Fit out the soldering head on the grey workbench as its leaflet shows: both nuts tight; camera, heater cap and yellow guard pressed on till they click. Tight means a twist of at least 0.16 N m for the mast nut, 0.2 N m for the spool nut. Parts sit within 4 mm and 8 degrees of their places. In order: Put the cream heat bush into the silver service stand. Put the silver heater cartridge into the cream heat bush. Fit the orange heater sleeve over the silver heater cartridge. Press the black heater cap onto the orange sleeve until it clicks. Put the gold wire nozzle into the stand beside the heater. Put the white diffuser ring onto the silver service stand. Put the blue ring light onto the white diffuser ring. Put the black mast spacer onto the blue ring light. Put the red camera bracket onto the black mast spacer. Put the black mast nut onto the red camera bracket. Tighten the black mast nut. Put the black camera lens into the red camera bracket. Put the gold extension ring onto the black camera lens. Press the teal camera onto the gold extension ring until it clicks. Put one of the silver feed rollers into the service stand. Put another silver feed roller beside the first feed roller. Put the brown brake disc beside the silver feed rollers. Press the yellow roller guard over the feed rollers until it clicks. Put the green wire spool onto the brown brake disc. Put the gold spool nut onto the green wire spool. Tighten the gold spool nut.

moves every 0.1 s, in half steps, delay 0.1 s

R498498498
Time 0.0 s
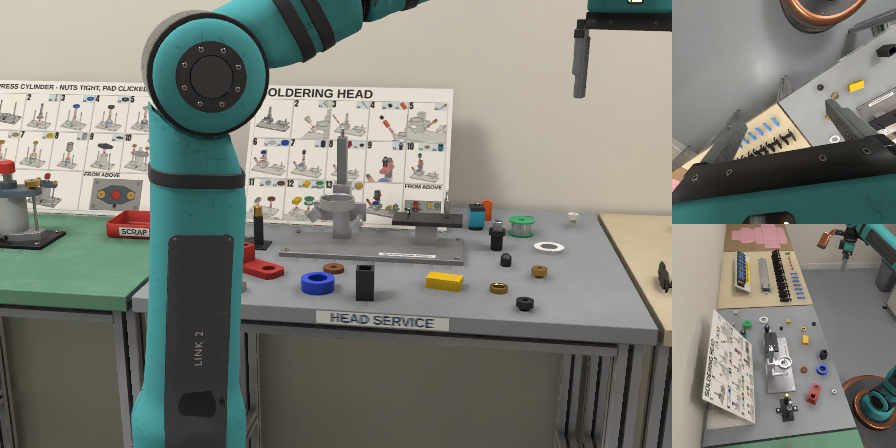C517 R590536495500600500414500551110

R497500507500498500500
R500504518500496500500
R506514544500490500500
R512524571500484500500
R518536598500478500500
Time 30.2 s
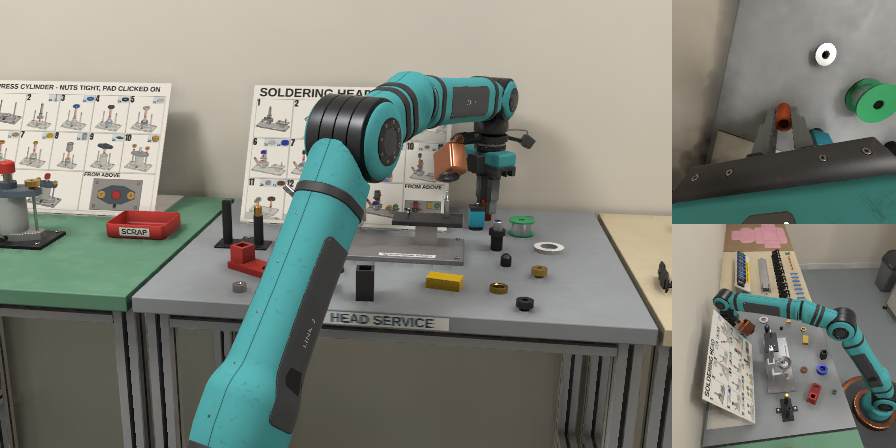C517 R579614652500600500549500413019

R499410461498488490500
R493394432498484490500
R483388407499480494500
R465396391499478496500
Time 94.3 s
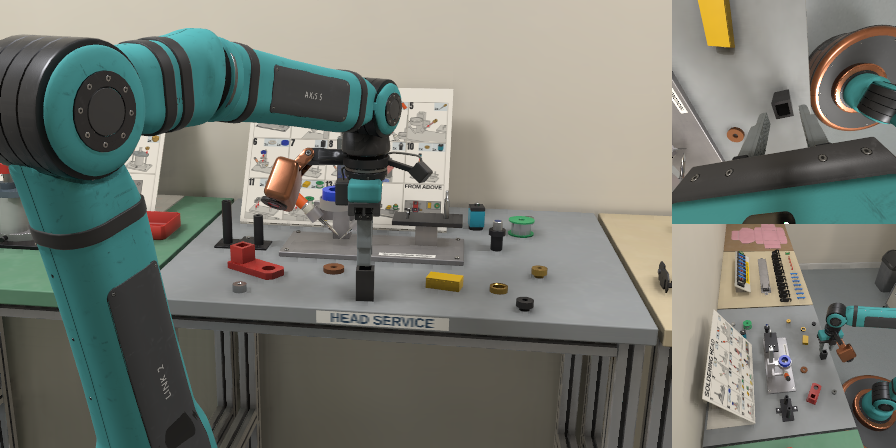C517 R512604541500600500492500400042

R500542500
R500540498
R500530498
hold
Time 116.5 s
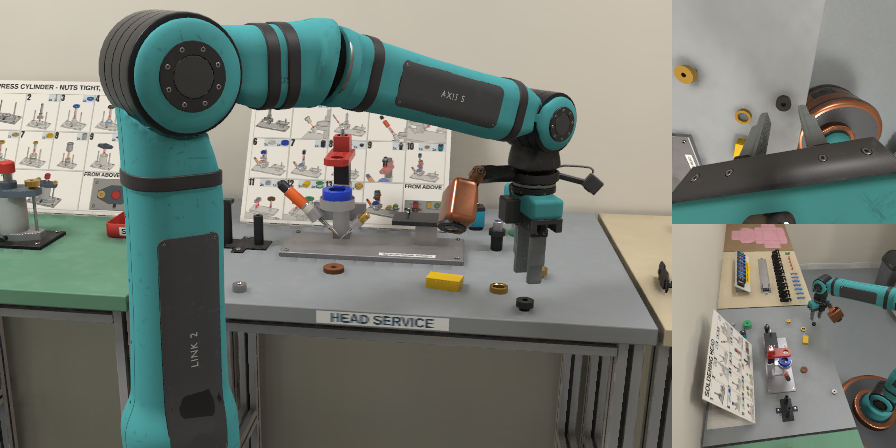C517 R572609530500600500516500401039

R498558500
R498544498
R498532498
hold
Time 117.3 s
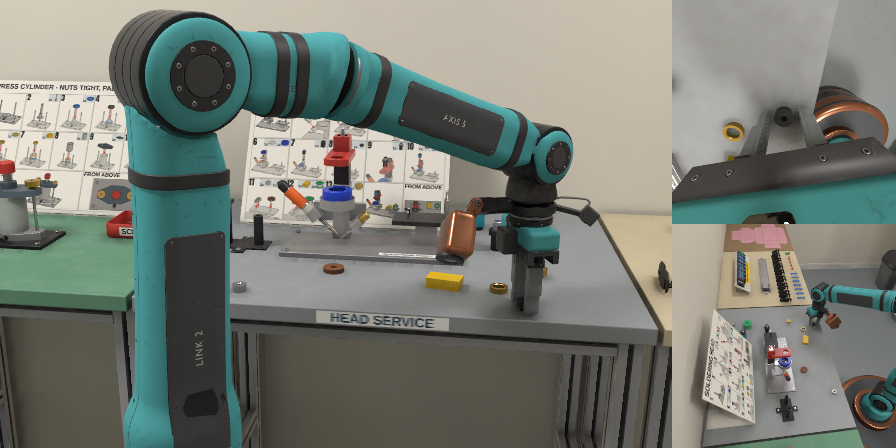C517 R572618530500600500516500401039

hold
R498498498
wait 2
R498484498
R496468501500498500500
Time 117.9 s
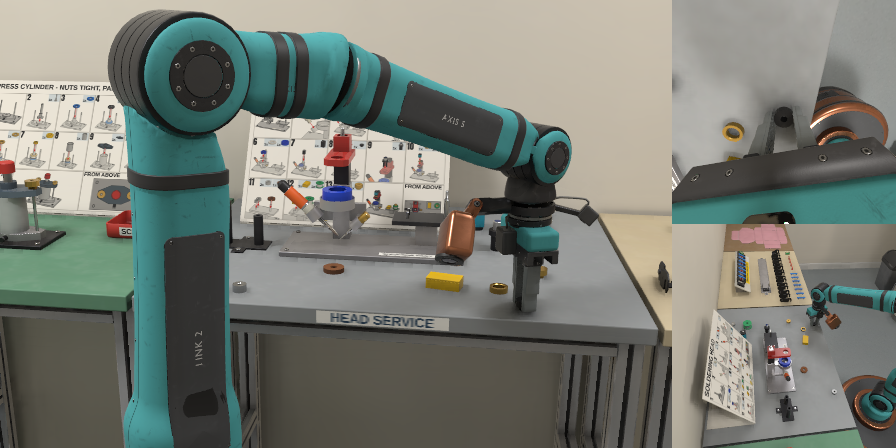C517 R572618530501600500516500401025

R489438513500492500500
R477414526500486500500
R460396548500478500500
R445390564500474500500
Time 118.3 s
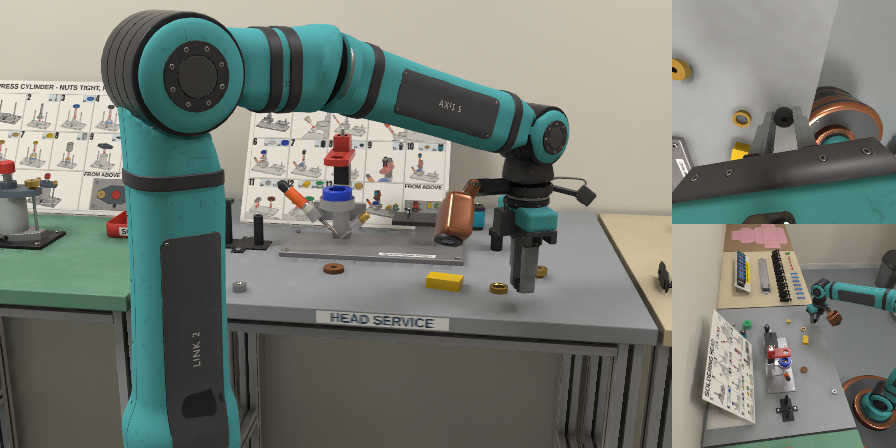C517 R570609533501600500521500402025

R434390579500472500500
R425394587500472500500
R422400591500472502500
R419406594500472502500
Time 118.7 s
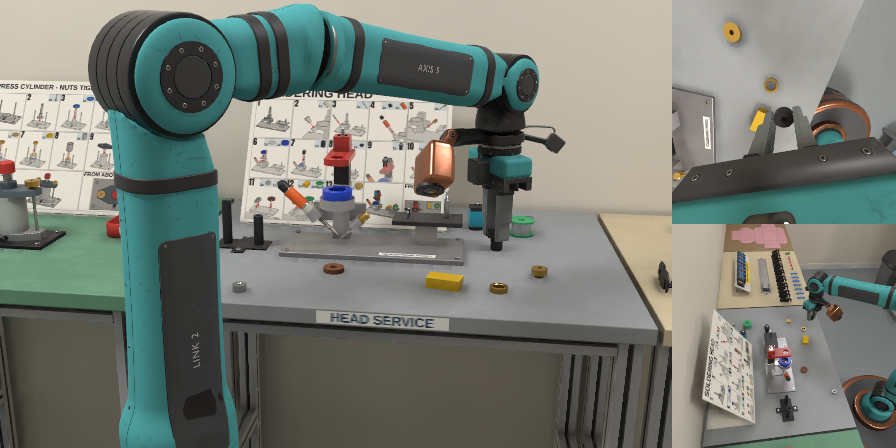C517 R560593544501600499535499406025

R417410597500472502500
R416412599500470502500
R416412601502470500500
R416414601502470500500
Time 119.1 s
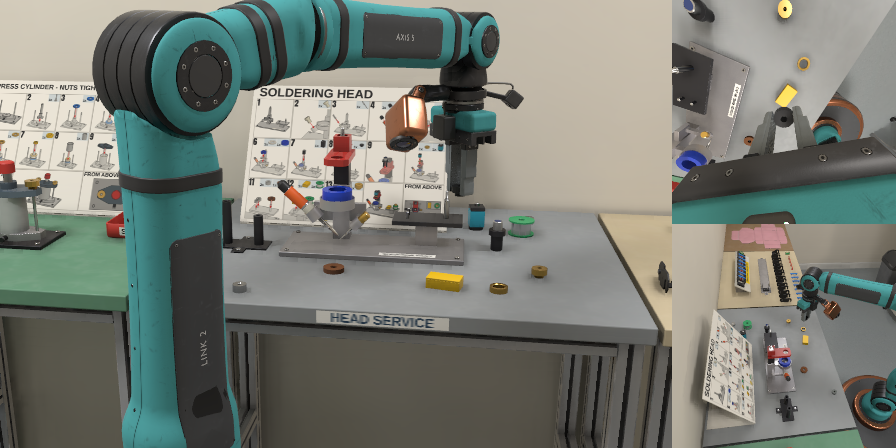C517 R548579559501600499548499413025

R416414601502470500500
R416414601500470502500
R416414601500472502500
R416412599500472502500
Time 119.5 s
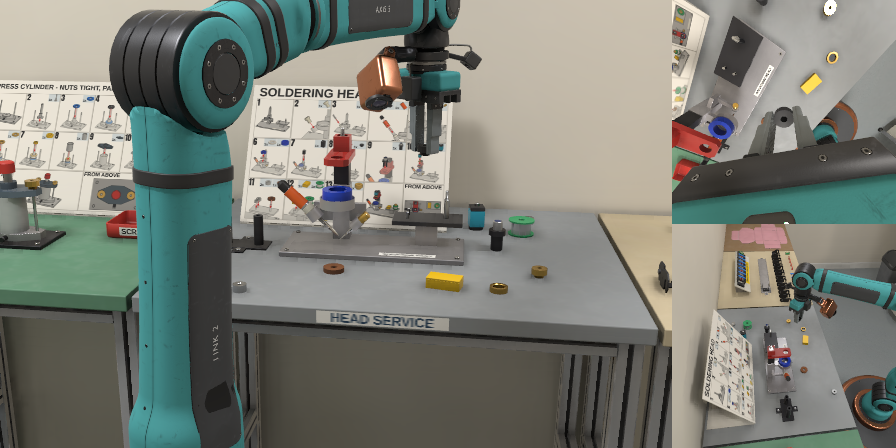C517 R535566575501600499562499421025

R416416601502472502500
R414418601502472502500
R411432606502472502500
R408448609500472500500
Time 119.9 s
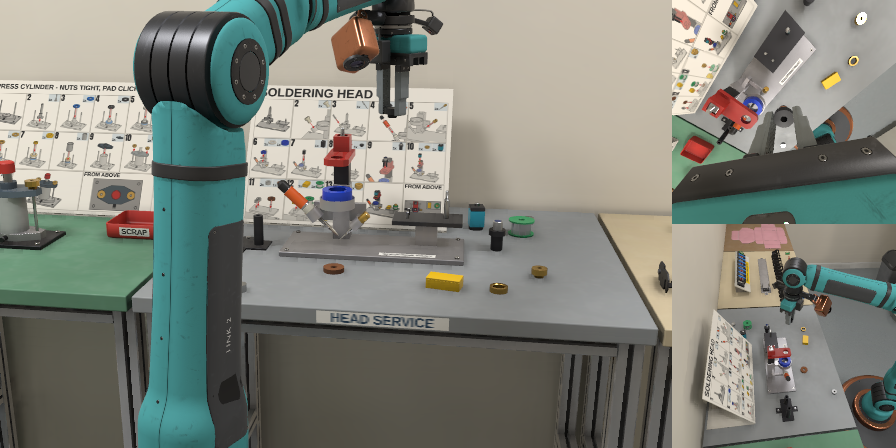C517 R523553591501600500573499431025

R406476611500470500500
R410502609500472500500
R426530591502476502500
R445550566502482502500
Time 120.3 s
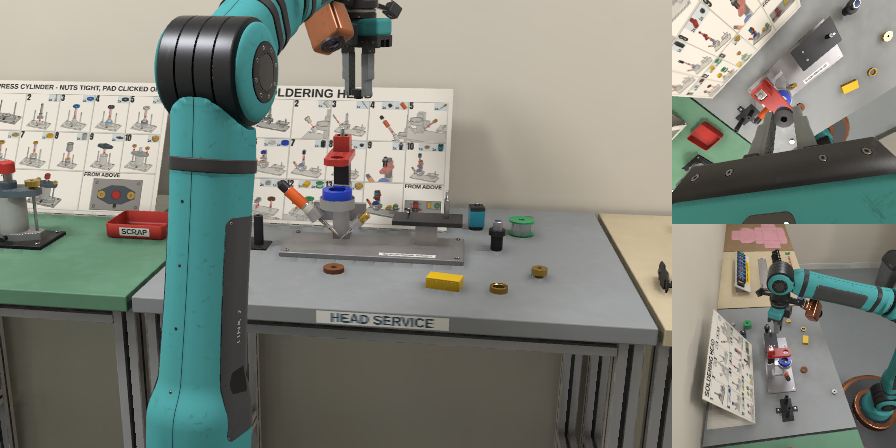C517 R507550610501600499583499444025

R468552538
R483544516
R495526505
hold
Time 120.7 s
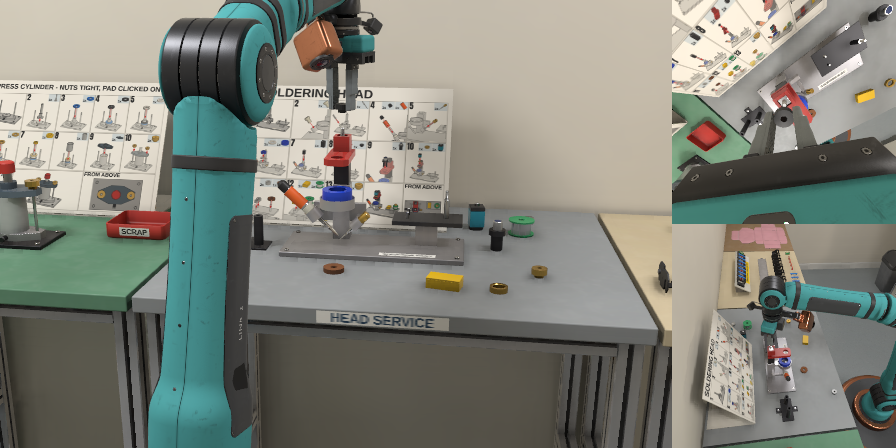C517 R503557615501600500586499448025

R502504498
hold
hold
hold
hold
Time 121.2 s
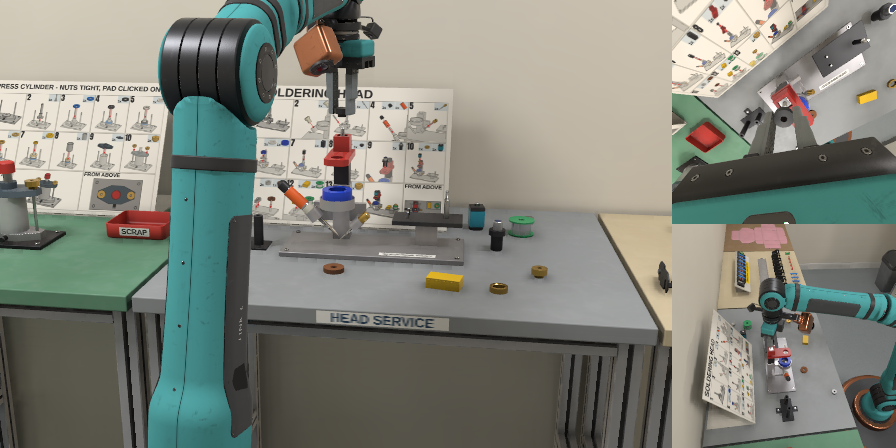C517 R503558615501600500586500448025

hold
hold
R501496496
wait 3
R502498498
hold
hold
R501502496
R499506496
R499518496
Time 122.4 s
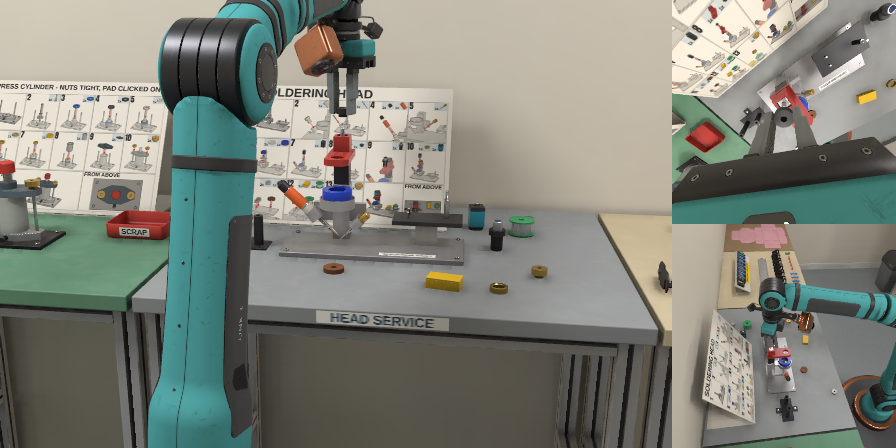C517 R504558614501600500586500448025

R499526496
R499530496
R501528496
R502522498
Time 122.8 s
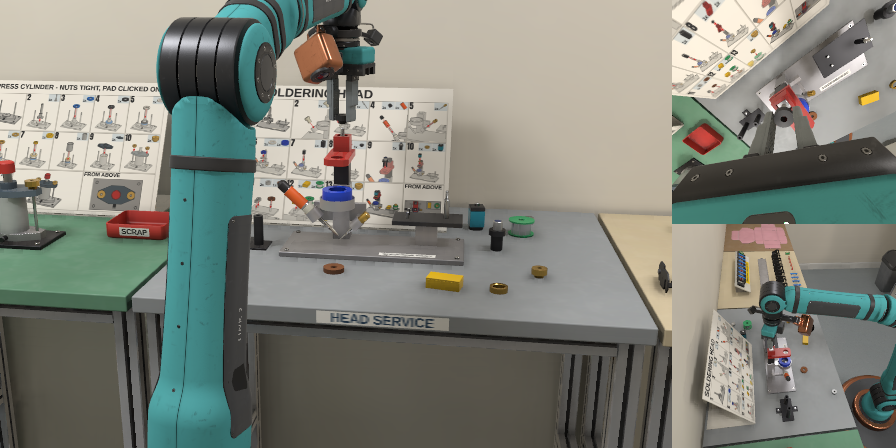C517 R503562614501600500586500448025

R502520498
hold
R500506498
hold
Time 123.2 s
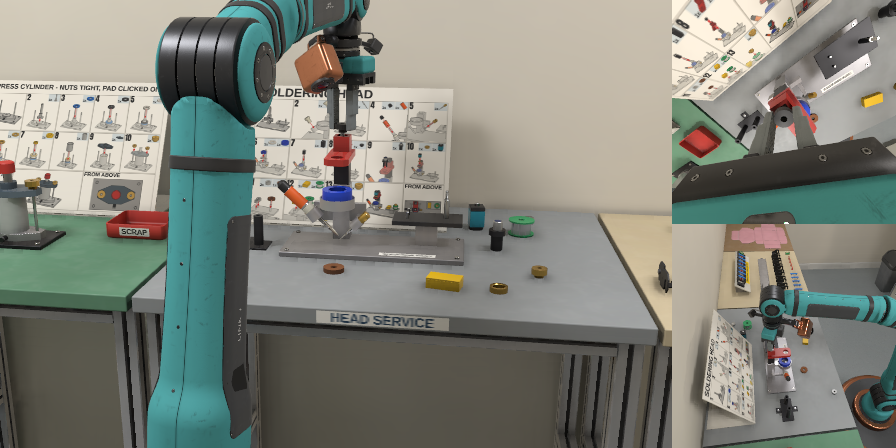C517 R503565614501600500586500448025

hold
R499502496500544500500
R499502496500590500500
R499502496500630500500
R499502496500648500500
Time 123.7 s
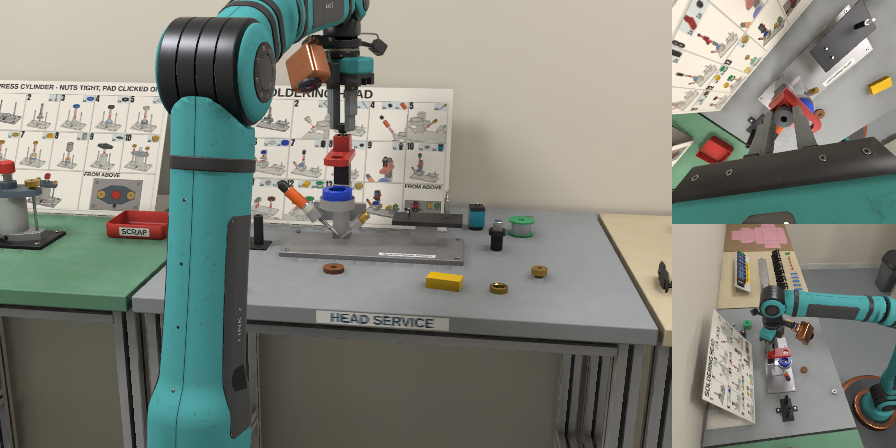C517 R503565614501600500570500429025

R499502496500652502500
R499502496500654502500
R499502496500654502500
R501502496500654500500
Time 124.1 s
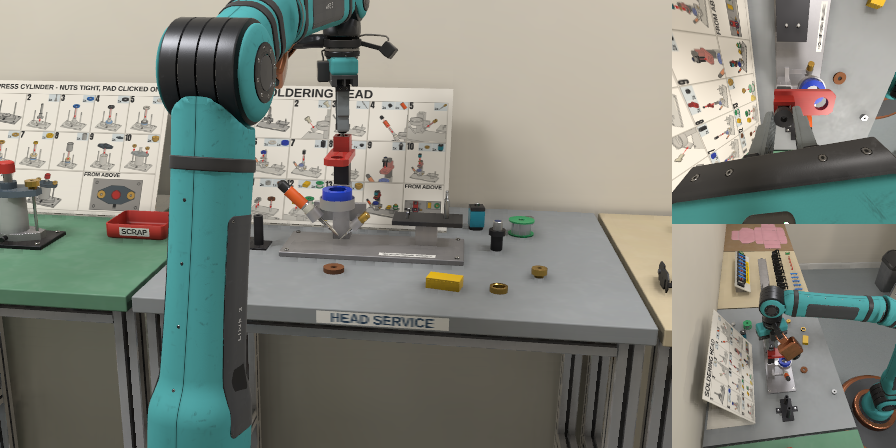C517 R503566614501600500497500400025

R499502496500654500500
R499502496500654500500
R499502496500654500500
R499502496500654500500
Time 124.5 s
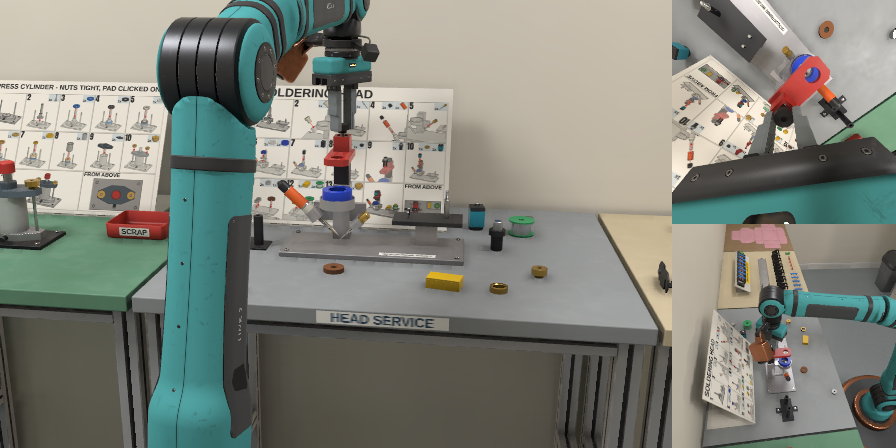C517 R503566614500600499425500434025

R499502496502654500500
R499502496502654500500
R499502496502654500500
R499502496500654500500
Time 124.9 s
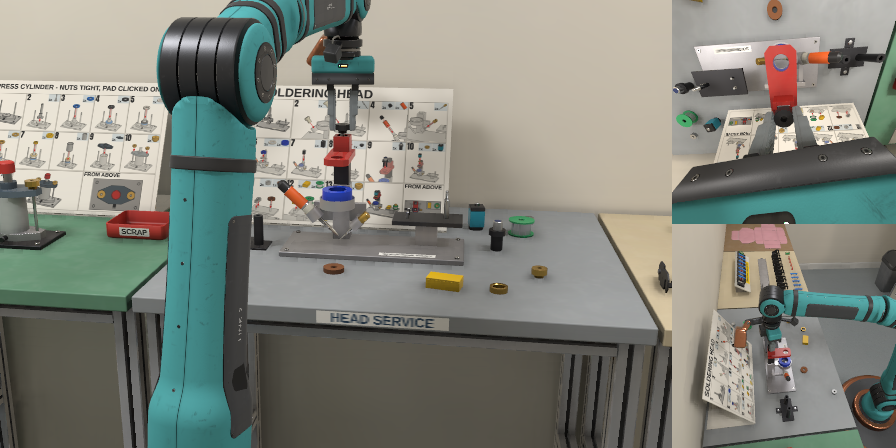C517 R503566614500600500400500509025

R499502496500654500500
R499502496500654500500
R499502496500654500500
R499502496500654500500
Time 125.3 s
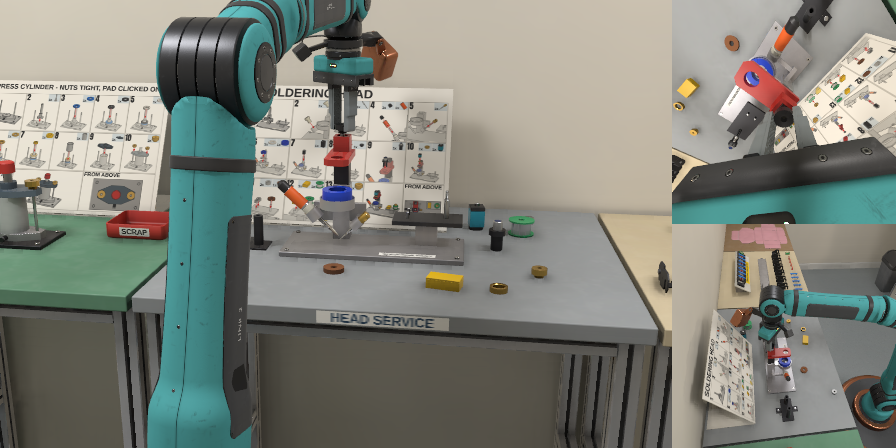C517 R504566614500600500439500579025

R499502496500654500500
R499502496500654500500
R499502496500654500500
R499502496500654500500
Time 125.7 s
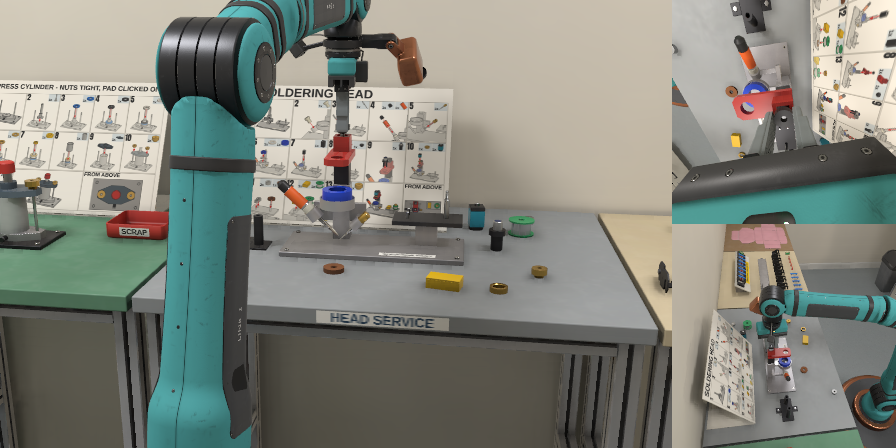C517 R504566614500600501526499597025

R499502496500654500500
R499502496500654500500
R499502496500654500500
R499502496500646502500
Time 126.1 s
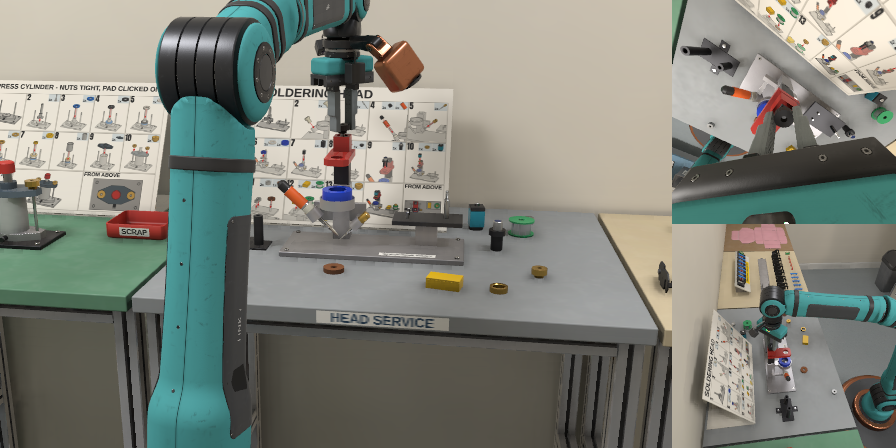C517 R504566614501600500588499547025

R499502496500608502500
R500502498500564502500
hold
hold
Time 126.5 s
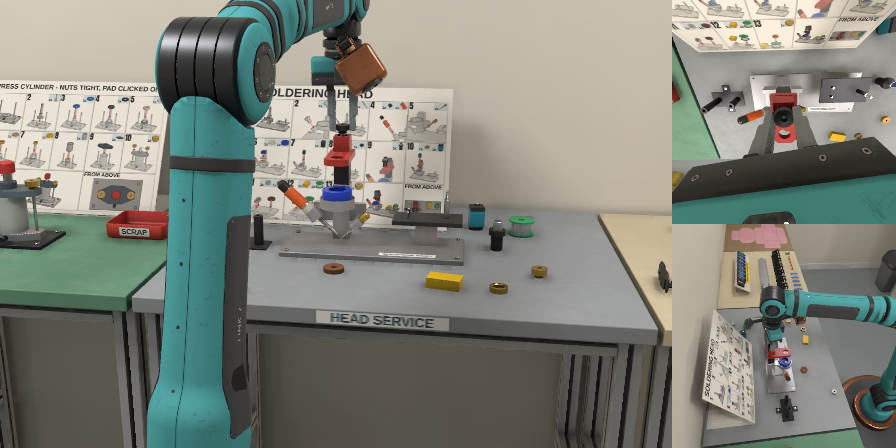C517 R503566614501600501600499503025

hold
hold
R499502496500500500510
R499502496500500500508
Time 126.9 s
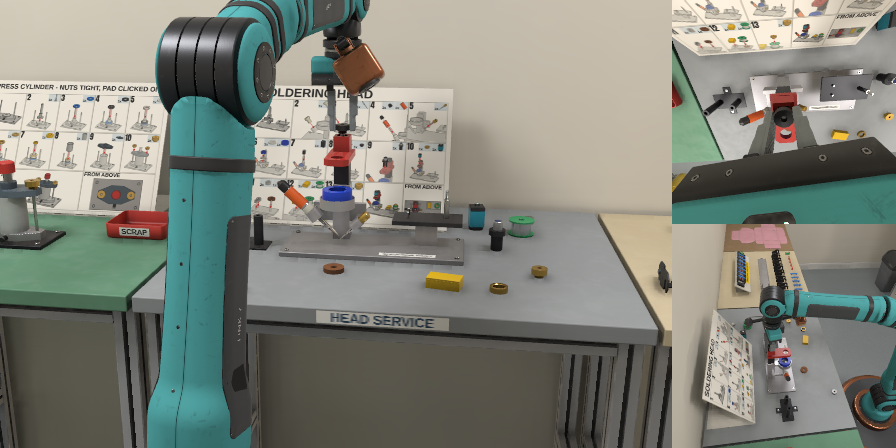C517 R503566614500600500600500501025

hold
hold
R502496498500492500500
R502496498500456500500
R502496498500412500500
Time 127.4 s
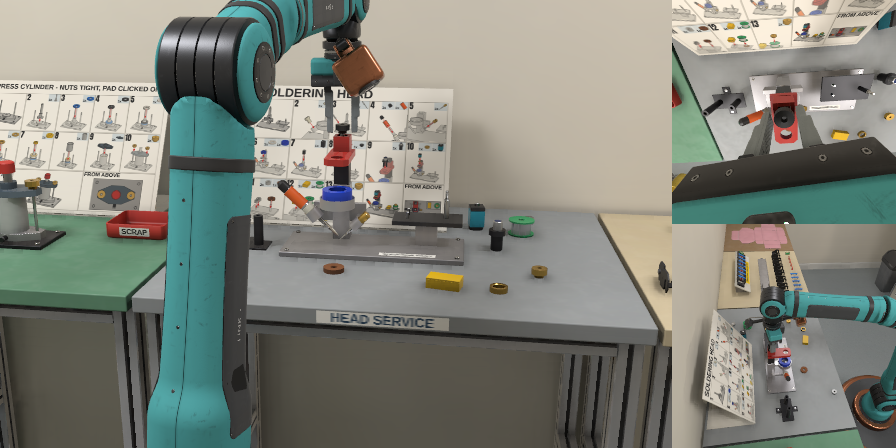C517 R503566614501600500600499503033

R500498498500378500500
R500498498500360500500
R500498498500354500500
R500498498500352500500
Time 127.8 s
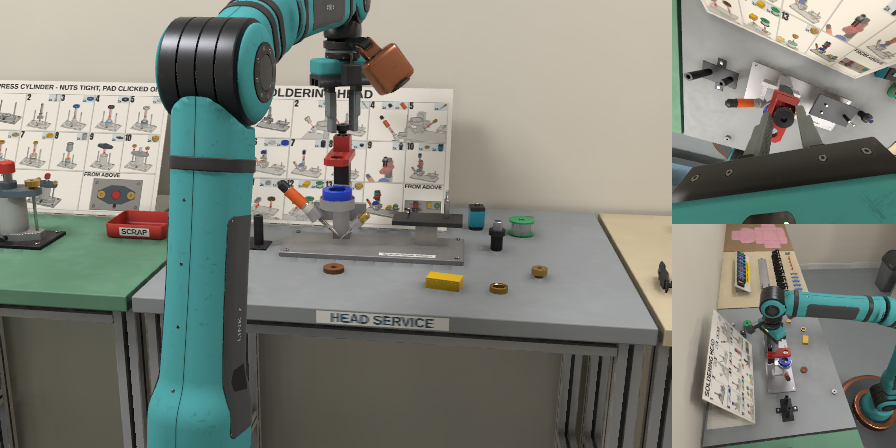C517 R504566614500600500586500552033

R500496498500352500500
R500498498500352500500
R500498498502352500500
R501498496502352500500
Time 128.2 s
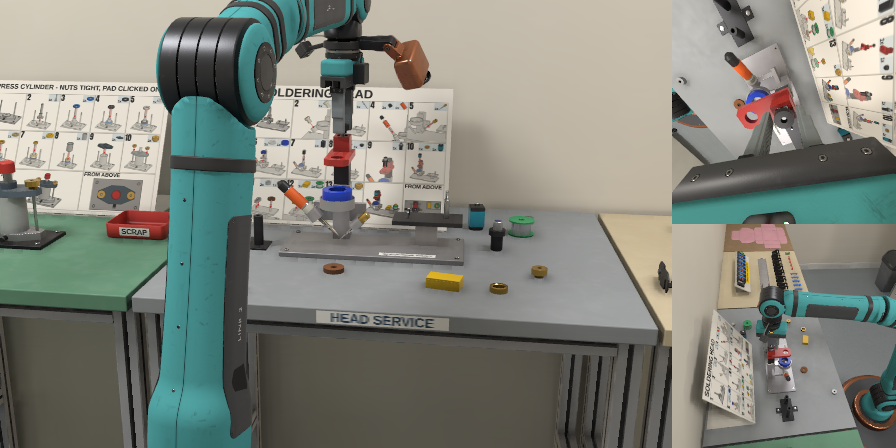C517 R503566614500600500523500597033

R501496496502352500500
R501496496500352500500
R500498498500352500500
R500498498500352500500
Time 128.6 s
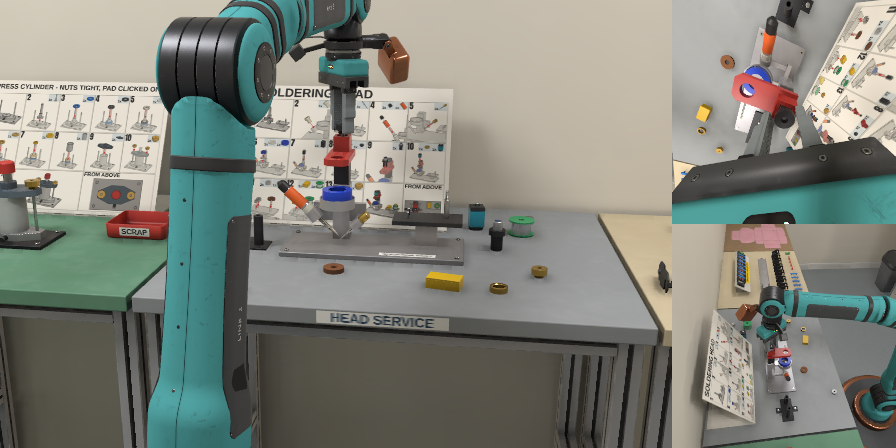C517 R504566614500600500447500585033

R500498498500352502500
R501496496500352502500
R502496498500352502500
R502498498500352502500
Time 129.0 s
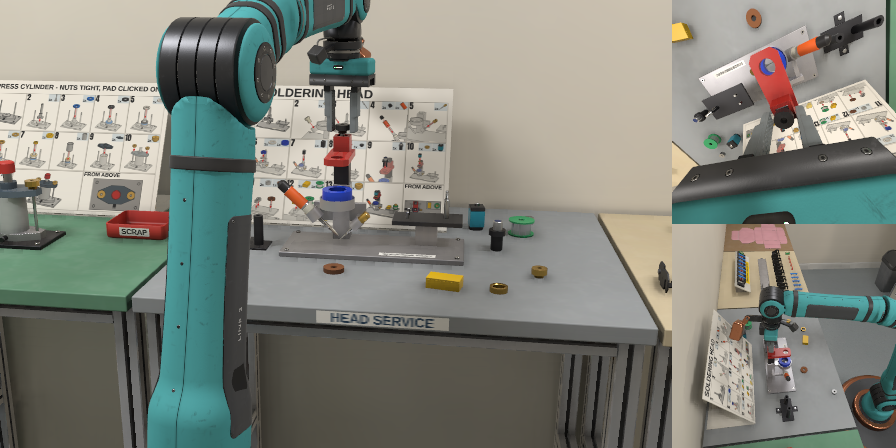C517 R503566614500600499401500512033

R500498498500352500500
R500498498500352500500
R500498498500352500500
R502496498500352500500
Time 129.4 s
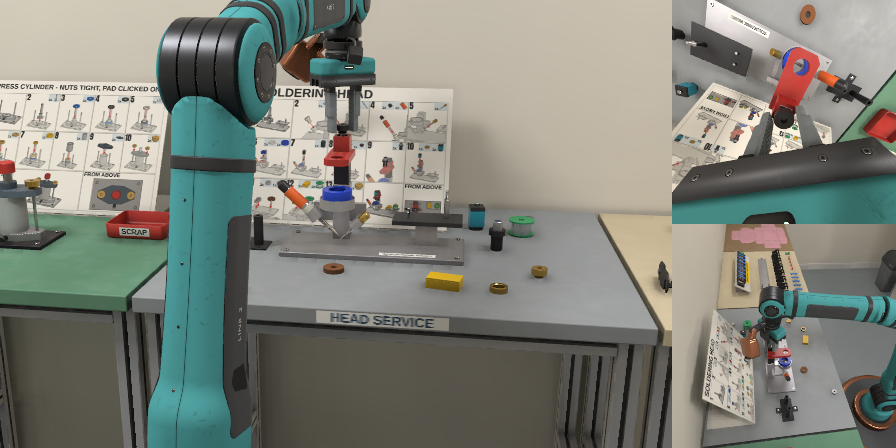C517 R503566614500600500422500437033

R502498498500352500500
R502498498500352500500
R499498496498352500500
R500498498498358500500
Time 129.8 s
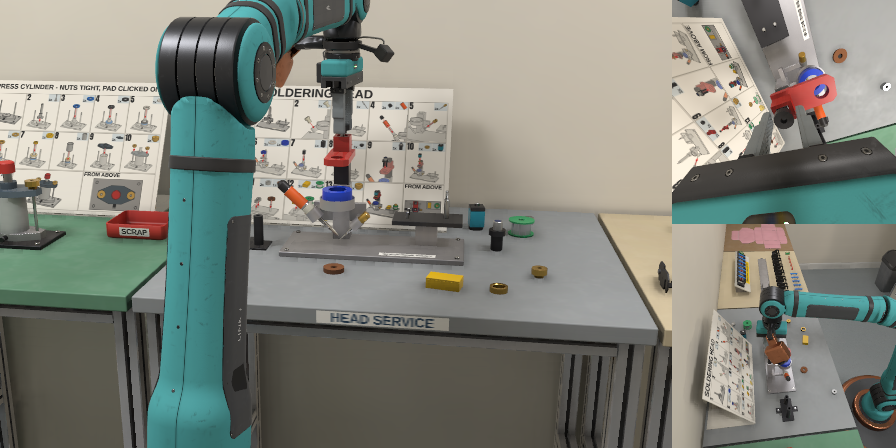C517 R504566614501600500490500400033

R500496498498396500500
R500498498500438500500
R500498498500476500500
R499498496500494500467
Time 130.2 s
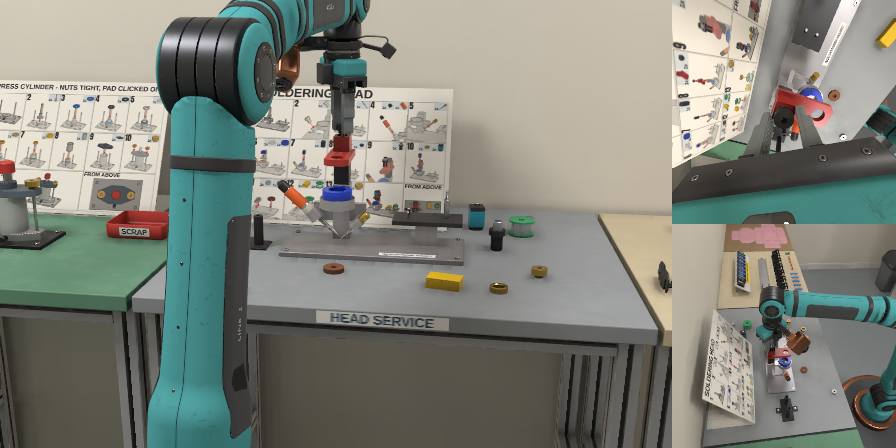C517 R504566614500600500544500410033

hold
hold
hold
R502496498500508500500
